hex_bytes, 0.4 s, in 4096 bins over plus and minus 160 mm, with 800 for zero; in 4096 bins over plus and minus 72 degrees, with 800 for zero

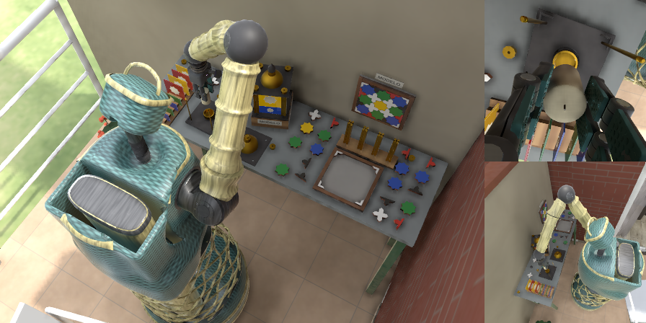R -245 1497 1178, 0 100 0, -51 0 -86, 36. Base. Camera 1678, -5 87 49, 100 6 0

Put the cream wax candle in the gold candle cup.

7FE806AA7800800800B53800800800
